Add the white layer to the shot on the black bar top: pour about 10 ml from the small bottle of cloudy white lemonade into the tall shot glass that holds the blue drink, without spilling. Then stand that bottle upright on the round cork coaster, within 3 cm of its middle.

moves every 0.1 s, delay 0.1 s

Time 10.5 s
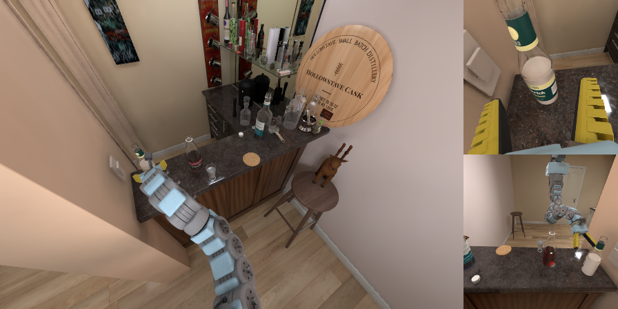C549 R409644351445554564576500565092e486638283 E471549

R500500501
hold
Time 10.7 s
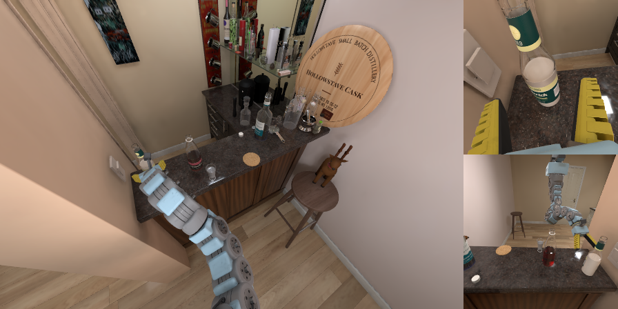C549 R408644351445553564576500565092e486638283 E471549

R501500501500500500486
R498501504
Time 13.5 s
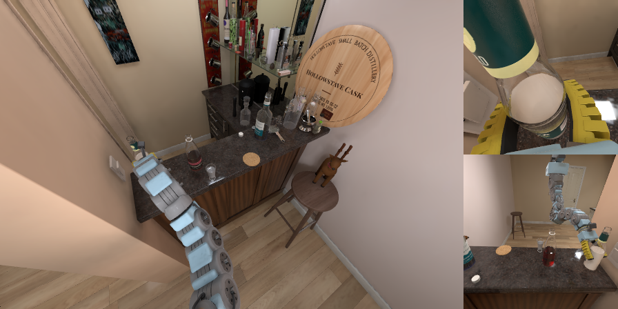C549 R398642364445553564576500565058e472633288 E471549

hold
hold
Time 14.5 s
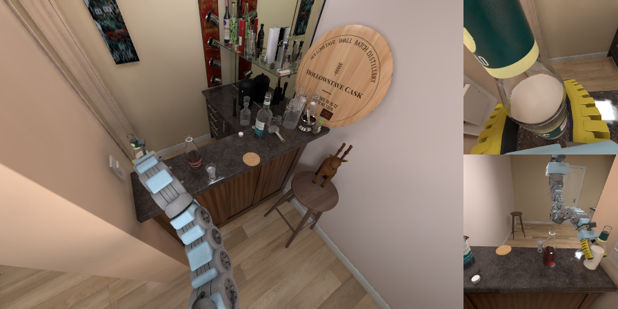C549 R400639367445554563575500566058e472630291 E471549

R516473517499496498500
R520467520498495497500
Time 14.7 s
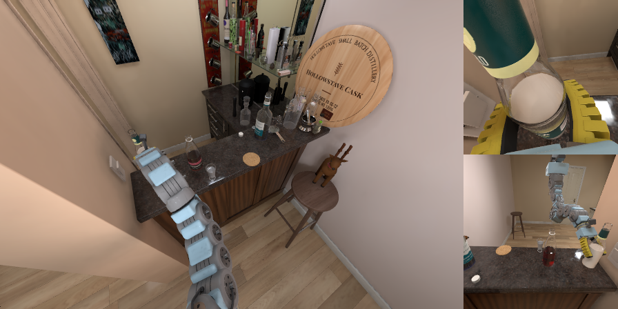C549 R403635370444556561573499568058e474625294 E471549

R523464522498494497500
R525461524498494497500
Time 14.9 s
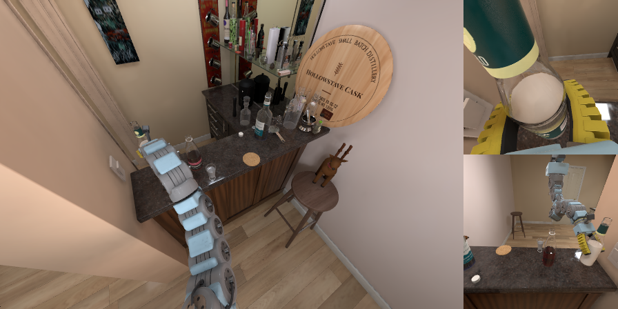C549 R407627374443558558571499571058e476618300 E471549

R528462526498494497500
R530462526498493498500e512456524
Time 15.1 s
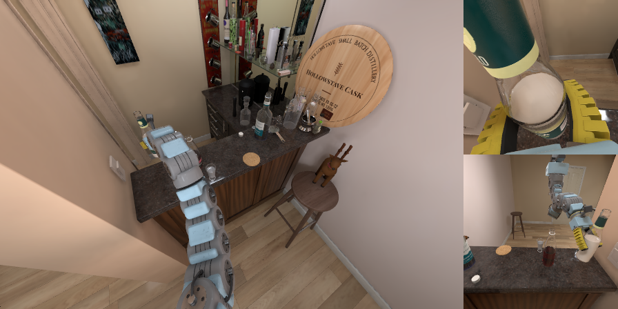C549 R413619380441560554567498574058e478609305 E471549

R533467527499492498500e515457522
R536472528500492499500
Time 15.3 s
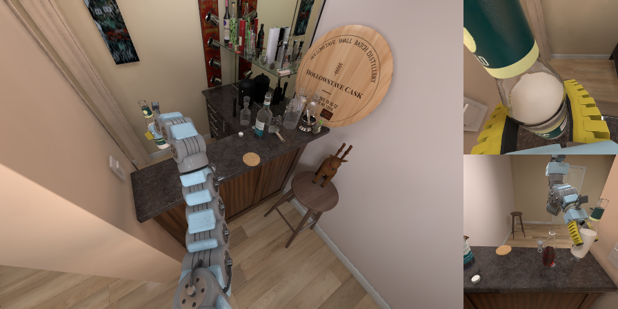C549 R420612386439562550562499578058e481599310 E471549

R539481529501491499500
R542491529502490499500
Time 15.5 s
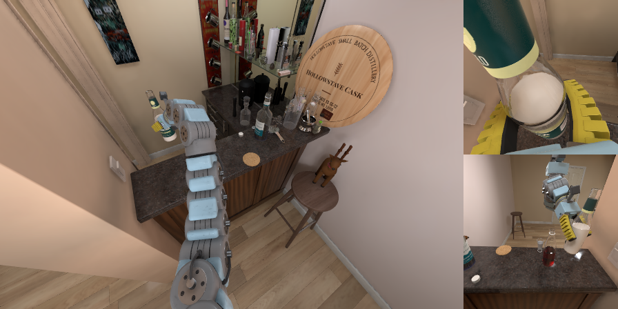C549 R428607392436562546557498582058e486592316 E471549

R545503527504491499500
R545513523506491499500
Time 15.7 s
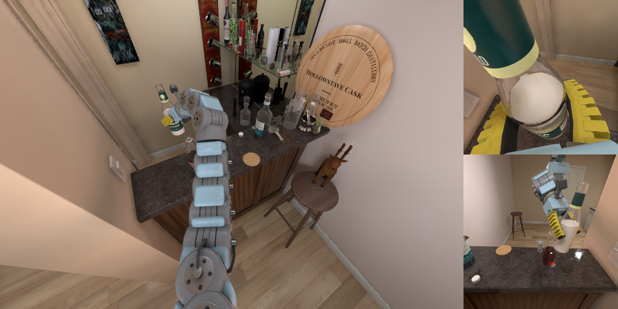C549 R438606399433561542550496587058e494588321 E471549

R545523518507490497500
R544525515509490496500
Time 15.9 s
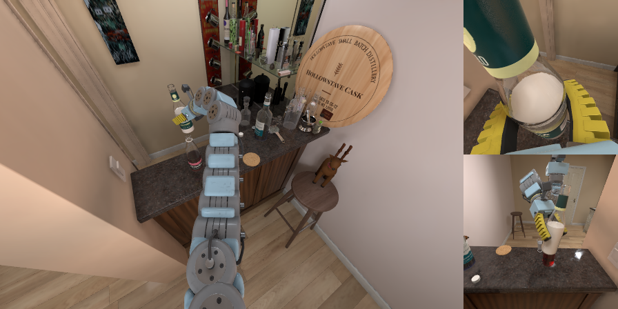C549 R447610403430560539543492590058e502588324 E471549

R538527508511489494500
R532528502512488492500
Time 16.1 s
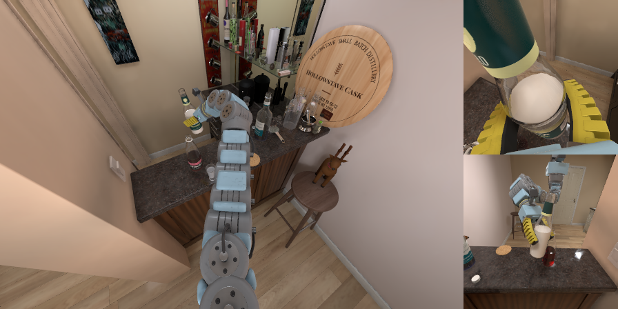C549 R457616406429559538535483592058e509590326 E471549

R526526499512489492500
R522523498512489492500
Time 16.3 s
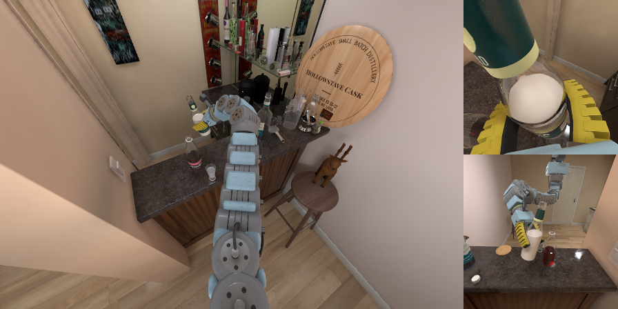C549 R463622406430560537525472593058e514595326 E471549

R520522496512489491500
R518521496513489491500
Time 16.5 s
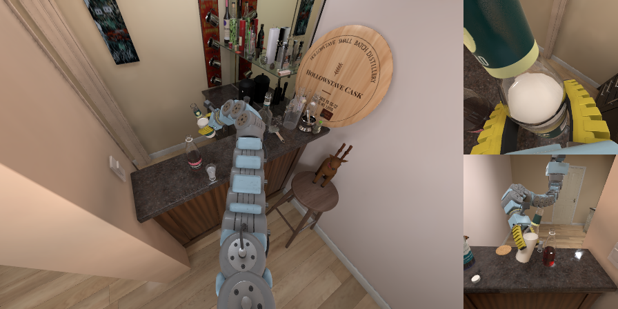C549 R468627406430561537516462591058e518600325 E471549

R517520496513489492500
R517521495512490492500
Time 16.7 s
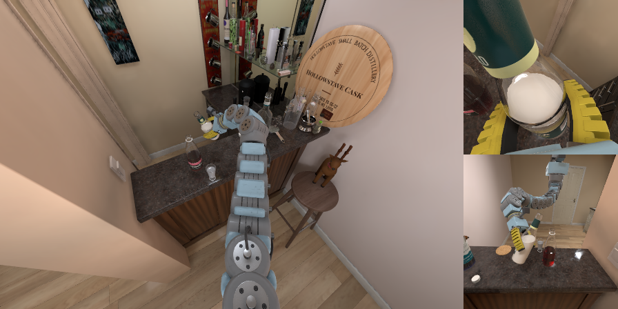C549 R471632405431562538505452588058e520604324 E471549

R516521494512490491500
R514520493513489491500
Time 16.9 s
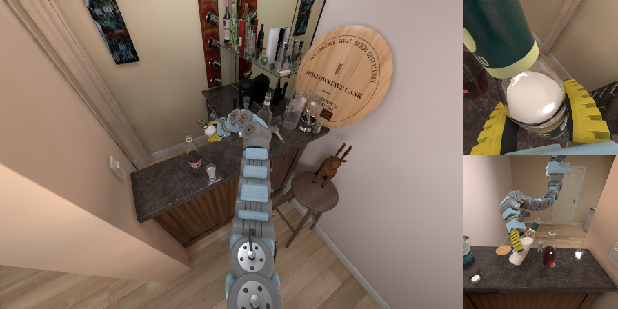C549 R475637403433563538495445583058e523609322 E471549

R514519494513489491500
R514522493512490491500
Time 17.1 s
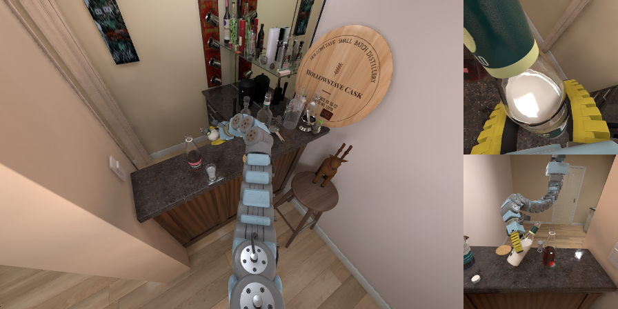C549 R478641402434564539484437576058e525614320 E471549

R513519494512490491500
R513518494513491491500
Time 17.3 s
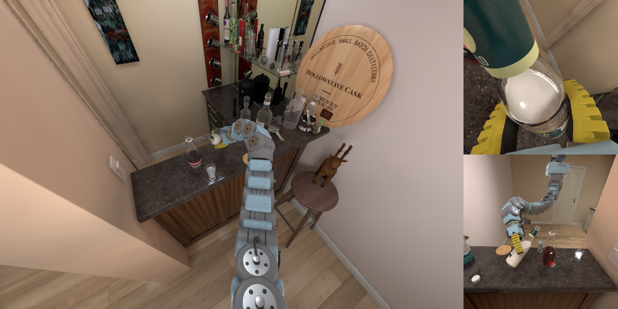C549 R481646400435565540473432568058e526618318 E471549

R510516494514493492500
R506511495515495493500
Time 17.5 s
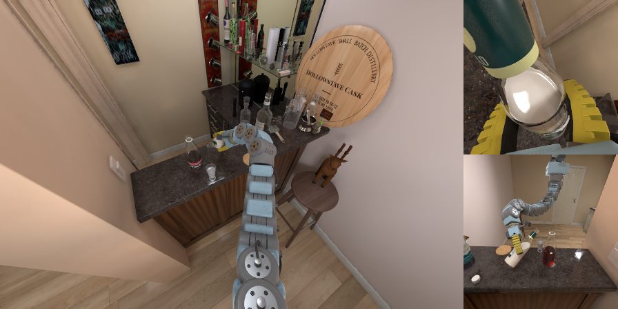C549 R484651399437565542464428559058e528624315 E471549

R503503499515497495500
R501501499513499496500
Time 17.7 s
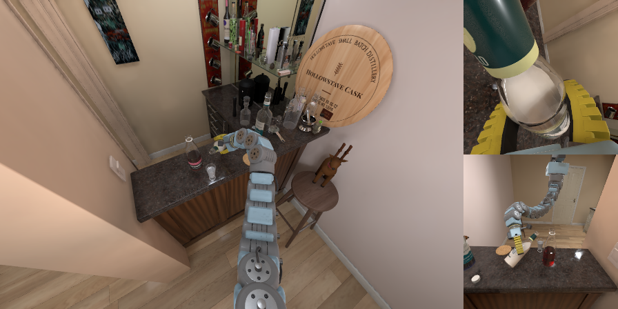C549 R485653398439563548459423549058e528629311 E471549

R500498500511500497500
R499499500509500498500
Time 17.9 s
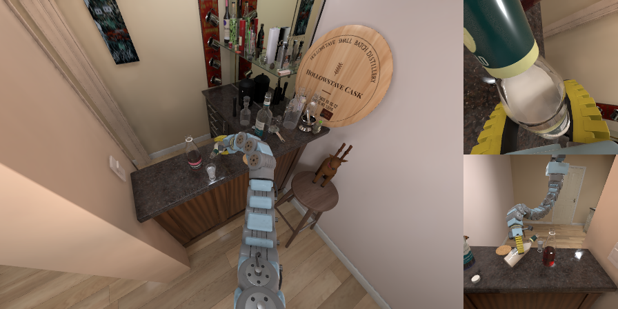C549 R485653398441560553456420541058e527633308 E471549

R500498501508500498500
R500498500505500499500
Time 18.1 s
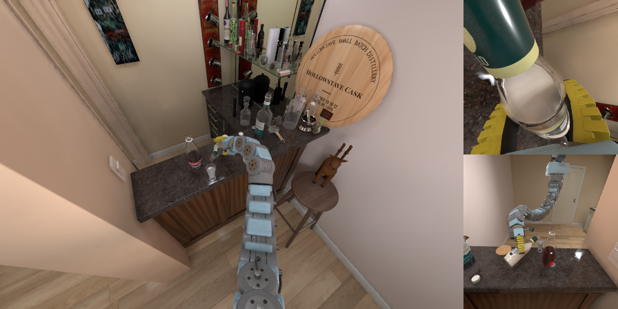C549 R485653398442557557455418536058e527635306 E471549

R500500500502500500500
hold
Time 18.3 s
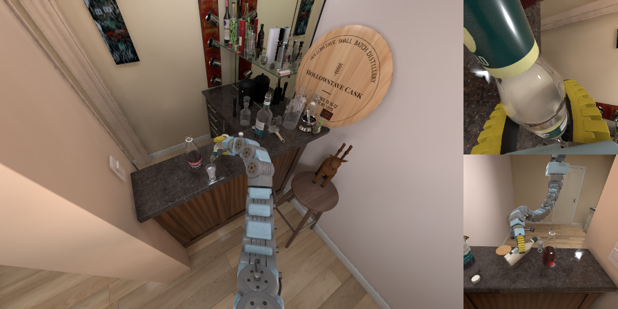C549 R485652398442556559454417533058e527636306 E471549

hold
hold
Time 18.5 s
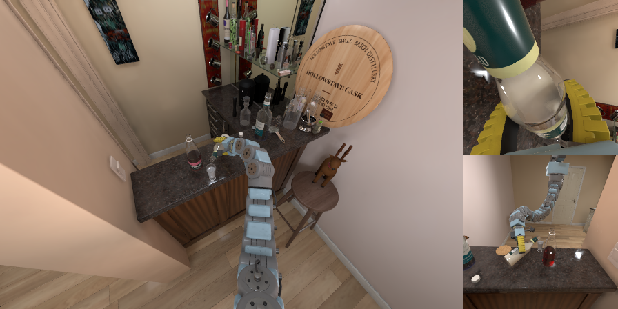C549 R485653398442556559454417533058e527636306 E471549

hold
R500499500502500499500
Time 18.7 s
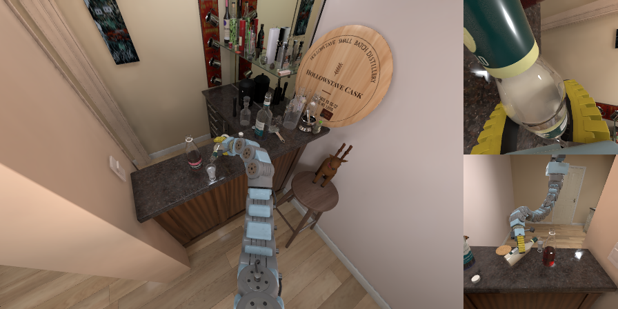C549 R485653398442556559454417533058e527636306 E471549

R500499499503500499500
R499499499503500499500
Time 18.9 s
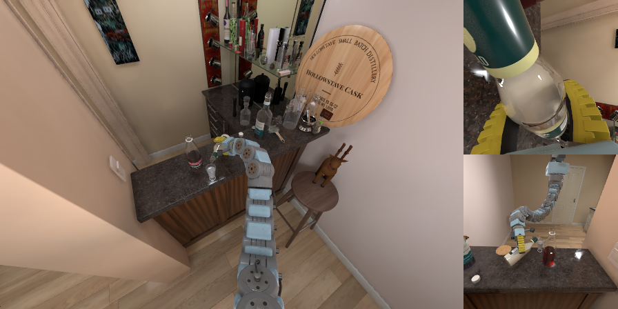C549 R485653398442555560454417532058e527637305 E471549

R499498500503500499500
R499498500503500499500
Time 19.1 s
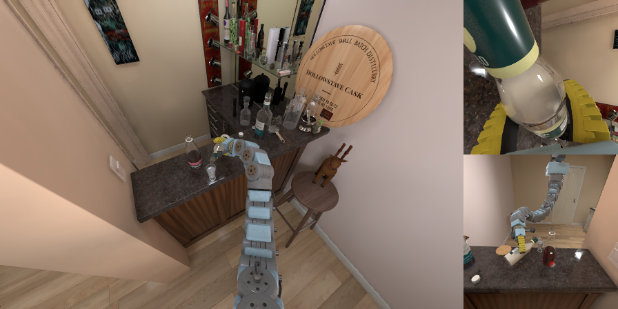C549 R485653397443554561453417530058e526638304 E471549

R499498499503500499500
R499496499503500500500
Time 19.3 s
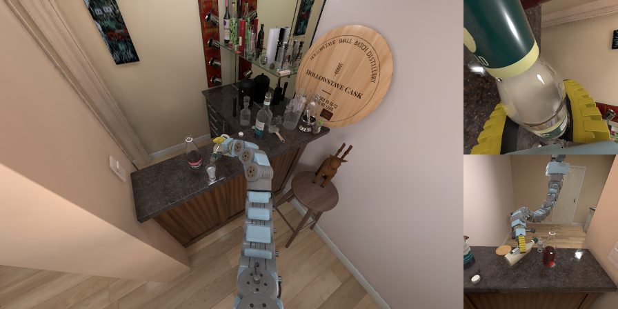C549 R485653397443554562453417528058e526639303 E471549

R500495500503500500500
R500495501503500499500
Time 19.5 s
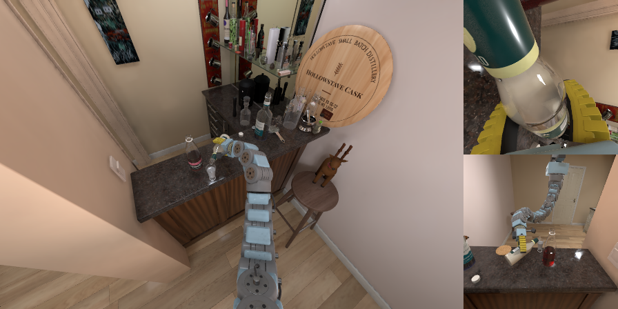C549 R484652397443552563453416527058e526640303 E471549

R500496501
R500497501501500500500
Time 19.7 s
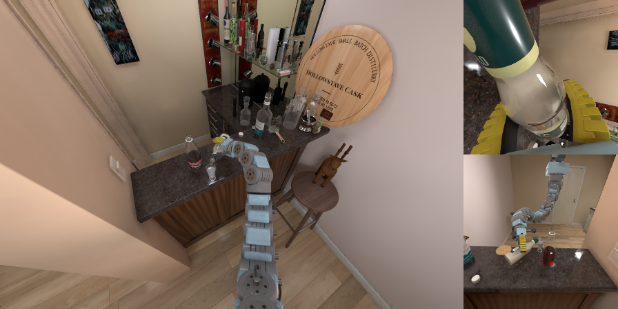C549 R484652397443551565452416525058e526640302 E471549

hold
hold
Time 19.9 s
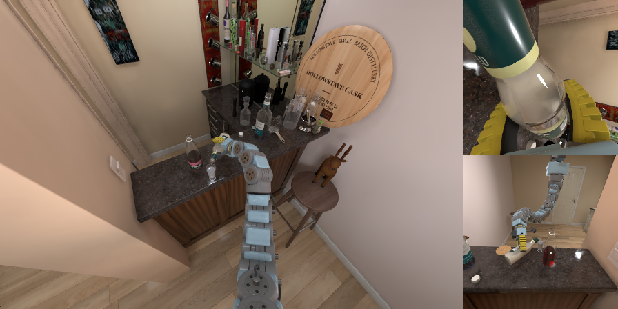C549 R485651397443551565452416524058e526640302 E471549

hold
hold
